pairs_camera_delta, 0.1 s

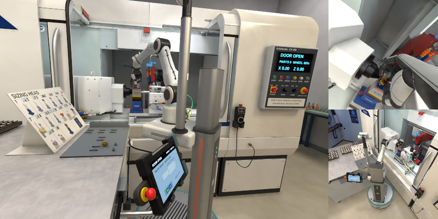R -311 -229 1616, -9 97 22, -17 -23 96, 8, tips 7 44 155, 41 84 157, 9 63 99, -14 59 88, -30 58 79. Base. Camera 1273, 4 -98 -20

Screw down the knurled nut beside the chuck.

position x=+0 y=+0 z=+0 grip=-8 thumb thumb_x=+5 thumb_y=+8 thumb_z=-2 index index_x=-3 index_y=-8 index_z=-3 middle middle_x=+0 middle_y=+0 middle_z=+0 ring ring_x=+0 ring_y=+0 ring_z=+0 little little_x=+0 little_y=+0 little_z=+0 | base forward=+0 left=+0 turn_left=+0.0
